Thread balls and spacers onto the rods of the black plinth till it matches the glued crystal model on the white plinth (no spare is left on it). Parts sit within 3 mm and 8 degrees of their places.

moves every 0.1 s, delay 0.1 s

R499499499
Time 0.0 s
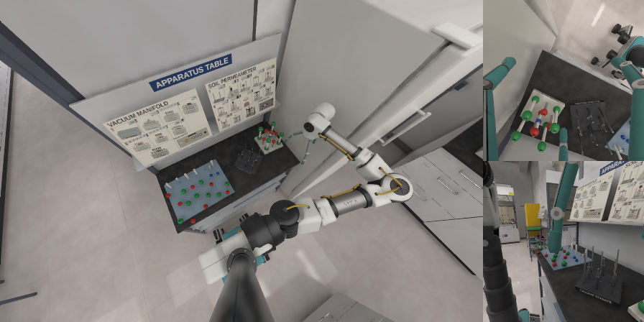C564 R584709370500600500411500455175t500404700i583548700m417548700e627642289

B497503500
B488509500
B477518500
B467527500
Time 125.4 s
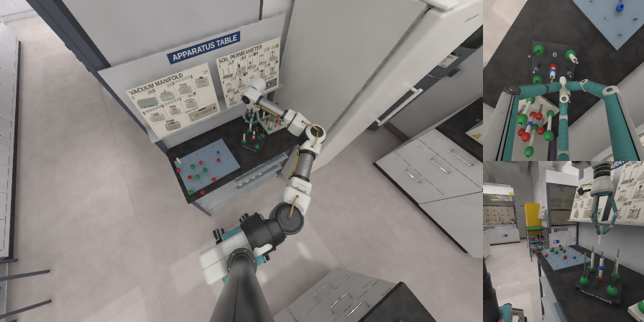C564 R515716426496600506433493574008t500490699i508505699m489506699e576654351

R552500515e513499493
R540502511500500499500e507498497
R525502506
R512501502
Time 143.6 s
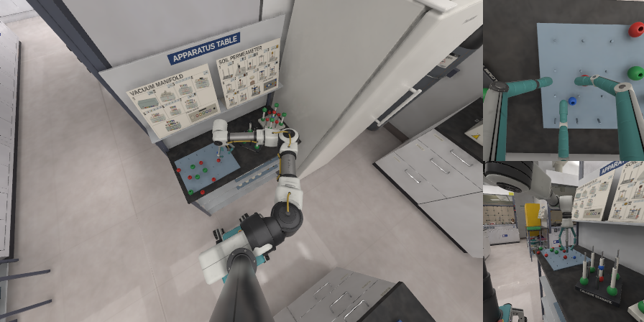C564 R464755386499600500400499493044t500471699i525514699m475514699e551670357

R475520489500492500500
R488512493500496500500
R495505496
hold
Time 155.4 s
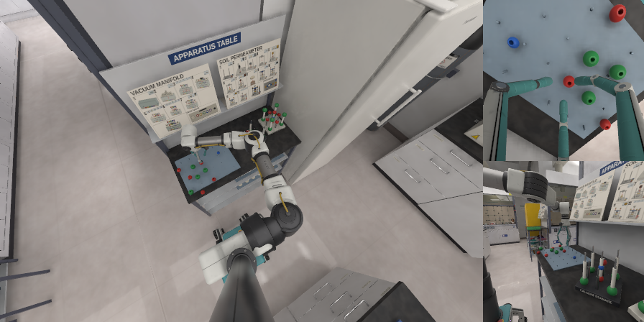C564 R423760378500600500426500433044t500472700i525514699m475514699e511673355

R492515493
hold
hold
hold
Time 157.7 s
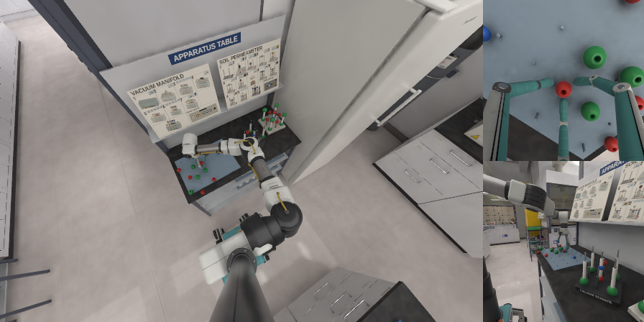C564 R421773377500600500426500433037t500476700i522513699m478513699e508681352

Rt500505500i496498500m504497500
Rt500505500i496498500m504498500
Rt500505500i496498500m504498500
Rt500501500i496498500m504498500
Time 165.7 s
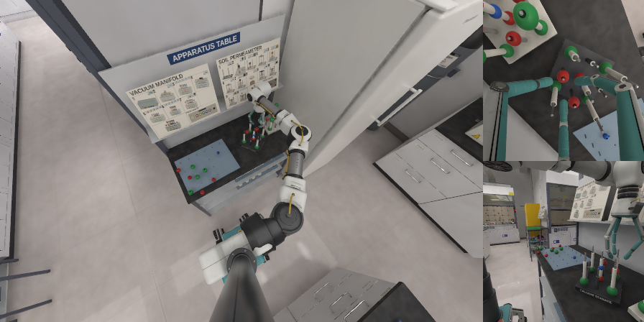C564 R524733439497600498446497416044t500472699i525514699m476514699e563658355

R470467463500492500500m499500500
R462481451500491500500
R458488447500491500500
R457493446500492500500e511498496
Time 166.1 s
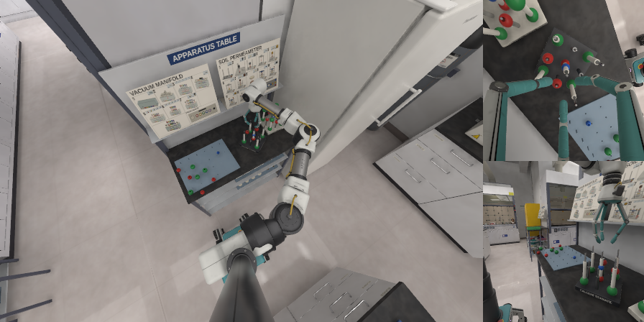C564 R514724427498600498454498411045t500472699i525515699m475514699e569655353

R456496447500492500500e507498497
R456497447500493500500e502498499
R457498446500493500500
R457497447500493500500
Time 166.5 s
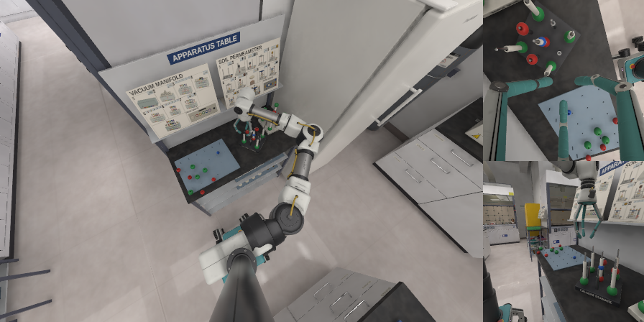C564 R499723408499600499462499407045t500472699i525515699m475514699e573654352

R457499446499493500500
R457501446499493500500
R457503447500494500500e484502506
R457507448500494500500e480503507
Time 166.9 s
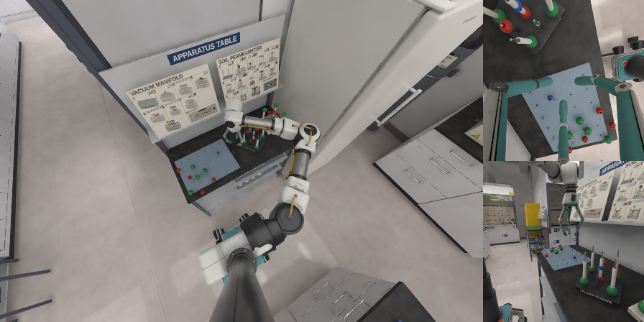C564 R484724390499600499470499404045t500472699i525515699m475514699e570655353

R458512448500494500500e478504507
R459518449500495500500
R461522452500496500500
R465526456500496500500
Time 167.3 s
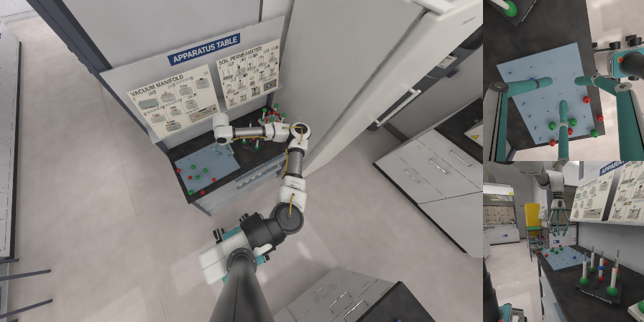C564 R469730372500600500477500403045t500472699i525515699m475514699e561657356

R468528460500497500500
R471532464499497500500
R473534467e476517503
R475537469500498500500
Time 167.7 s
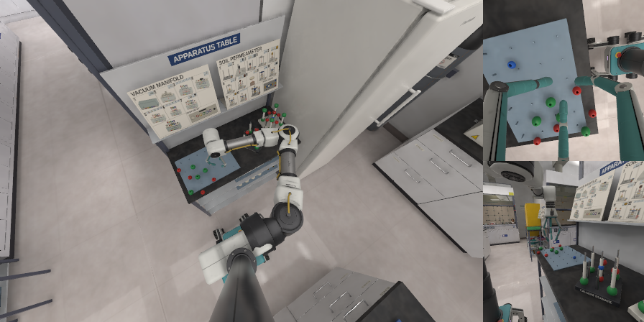C564 R457742357500600500481500402045t500472699i525515699m475514699e548665359

R477539470
R479541472
R481541475
R484536480
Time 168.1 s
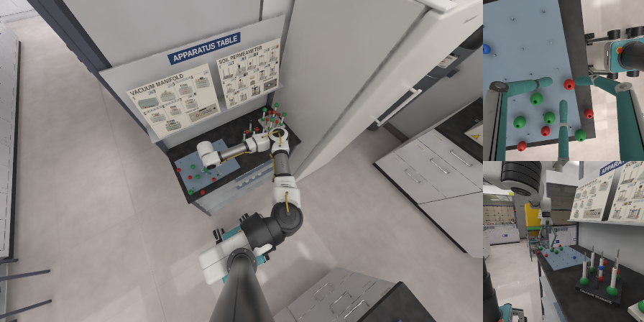C564 R451754348501600500482500402045t500472699i525515699m475514699e541670359

R488528485
R493516491
hold
hold
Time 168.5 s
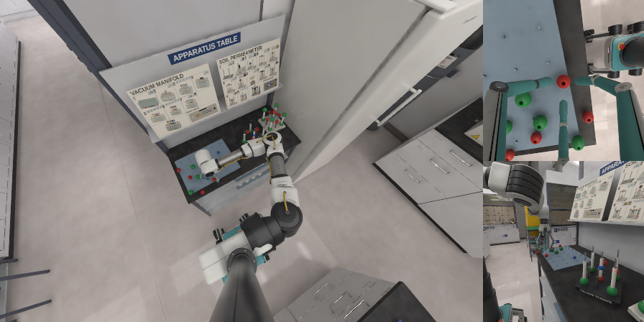C564 R447763344500600500482500402045t500472699i525515699m475514699e536677358

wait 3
R500499499
R500500499
hold
hold
R500499499
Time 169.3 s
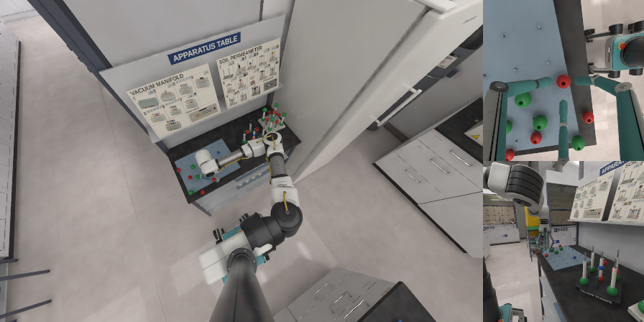C564 R447764344500600500482500402045t500472699i525515699m475514699e536677357

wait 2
R500508499
R500517499
R501523498
R500522499
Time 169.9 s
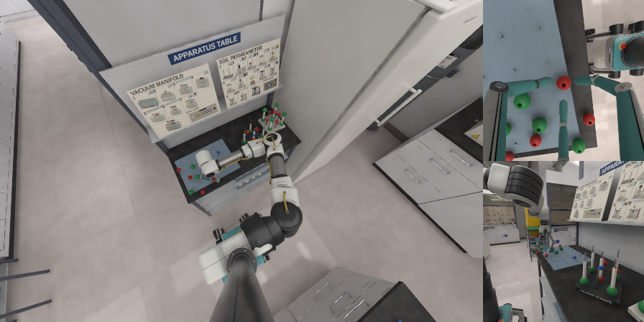C564 R447766344500600500482500402045t500472699i525515699m475514699e536679357

R500515499
hold
hold
hold
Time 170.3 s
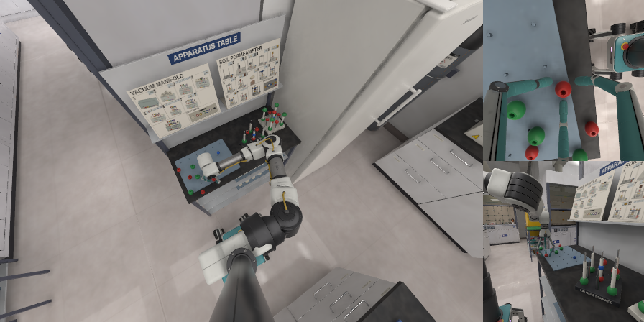C564 R447773344500600500482500402045t500472699i525515699m475514699e536682356

Rt500502500i498499500m502499500
Rt500504500i496498500m504498500
hold
Rt500504500i497498500m504498500
Rt500504500i497498500m503498500
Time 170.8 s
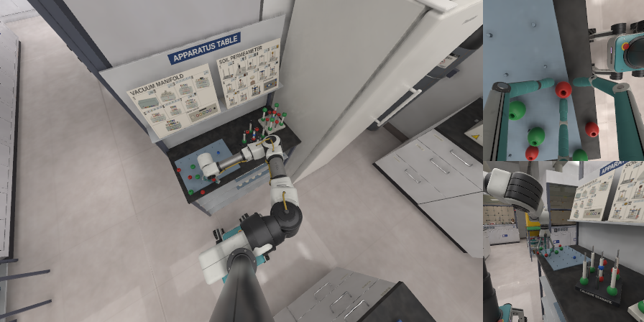C564 R448773344500600500482500402037t500475699i521513699m479512699e536682356

Rt500504500i497498500m503498500
Rt500504500i497498500m503498500
Rt500504500i497498500m503498500
Rt500504500i497498500m503498500
Rt500499500i496498500m499500500
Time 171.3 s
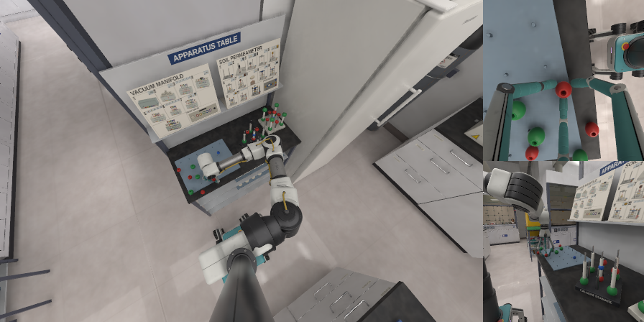C564 R448773344500600500482500402027t500481699i518510699m482510699e536682356

Rt500503499i496498499m504498499
Rt500508498i491495497m510494497
R499498498t500509497i491495496m512494496
R499489498
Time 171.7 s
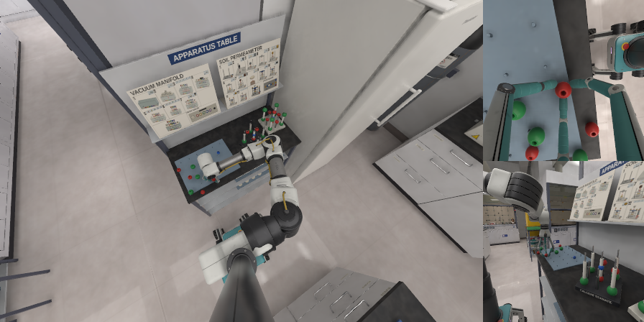C564 R448773344500600500482500402024t500482699i516509699m483510699e536682356

R500479499t500507498i491494497m511494496
R504470503
R509465507m510493496e514478505
R520463517500499500500
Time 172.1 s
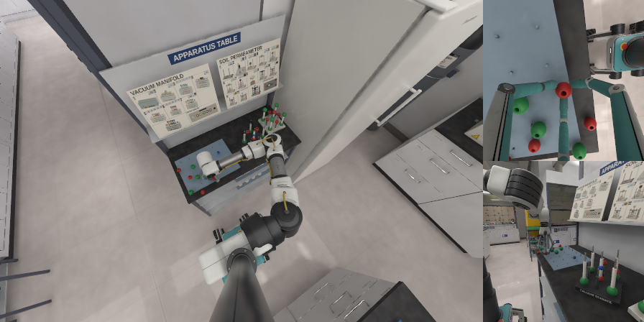C564 R448767344500600500482500402024t500482699i516509699m484510699e537679357

R529463526
R536464533t500508498i489495497
R540465535500499500500i489495496m511493496
R541467536t500509497
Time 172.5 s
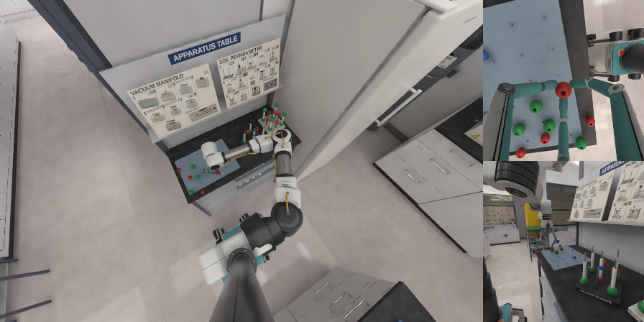C564 R459753354499600500483500401024t500482699i516509699m484509699e552669358

R541467537500498499500i489494496m512492496
R542469537e537478492
R542470538i489493496m513492495
R544473538500499499500
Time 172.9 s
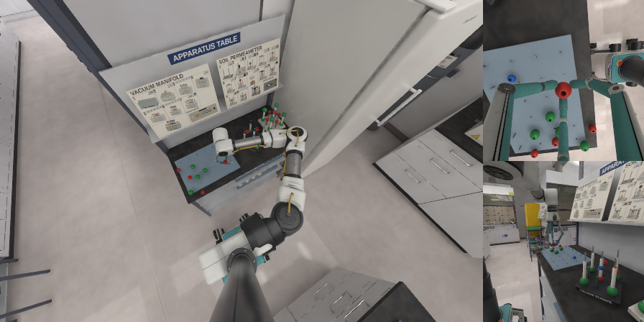C564 R471743366500600500485500401023t500483698i515509699m483509699e562663356

R544476539t500509497i488493496m514492495
R545478540500498500500t500510497
R545481540
R546483541i487493495m514491495
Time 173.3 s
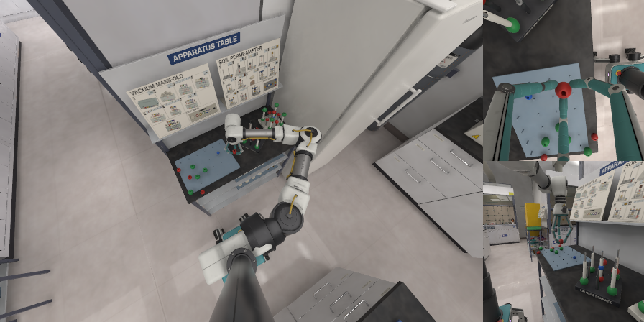C564 R487734381500600500486500401023t500483698i516509699m484509699e574658352

R546486541501499499500m515491495e520493490
R547489542e517493491
R547492542501498499500
R548494542
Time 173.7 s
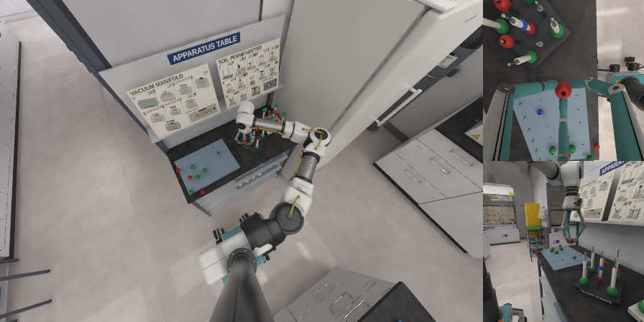C564 R504730396500600500488500401023t500483698i515509699m484509699e582656348

R547496542500498500500
R546497541
R542498538
R534498530501499499500
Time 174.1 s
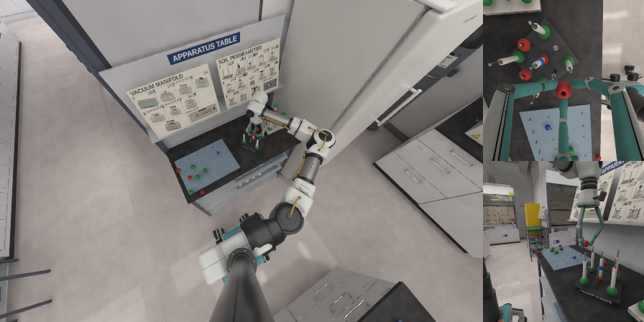C564 R520728412499600499490499401023t500483698i515509699m484509699e585656346

R525498521
R514498511
hold
hold
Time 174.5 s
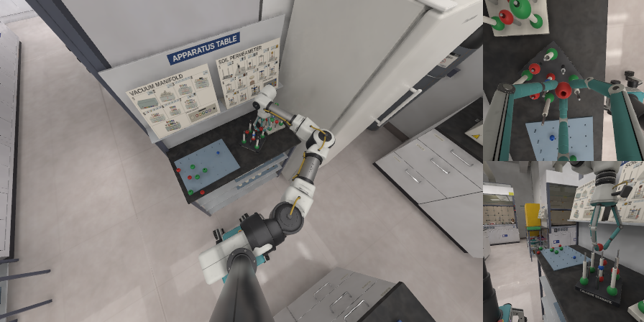C564 R531728421500600499491499400023t500483698i515509699m484509699e584656346

R499498498501500500500
hold
hold
hold
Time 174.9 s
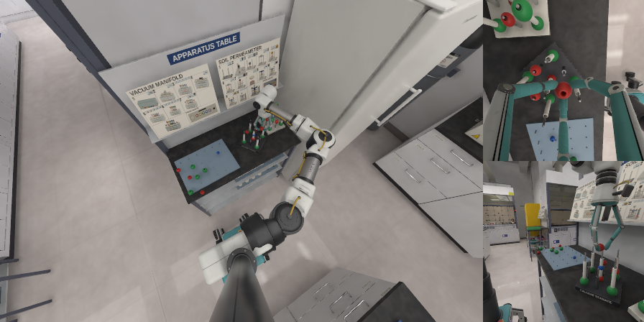C564 R531728422500600500491500400023t500483698i515509699m484509699e584656346

hold
R500508498e499499501
R501518498499500501500e499504500
R502527499498500502500e497508502
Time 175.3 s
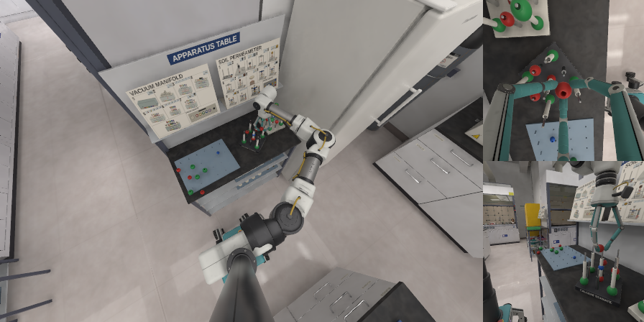C564 R531731422500600500491500400023t500483698i515509699m484509699e584656346

R502530499498500502500
R501528498
R500522498
R500518498
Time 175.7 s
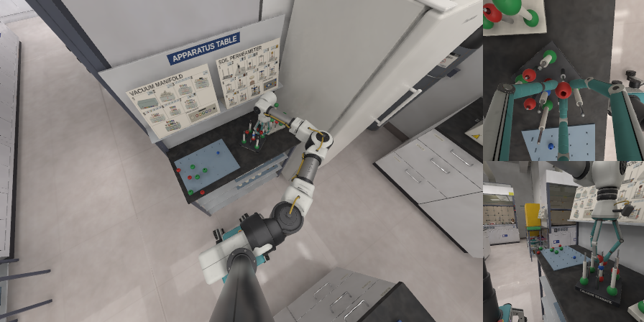C564 R531741421498600497491497400023t500483698i515509699m484509699e584659346

R500516498
R499514498
R499512498
R499515498
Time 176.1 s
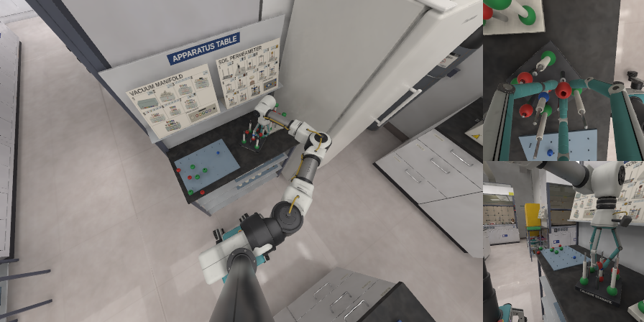C564 R531747421498600498491497400023t500483698i515509699m484509699e584661346

R500518498
R500518499m515490494
R499515499
R499509498
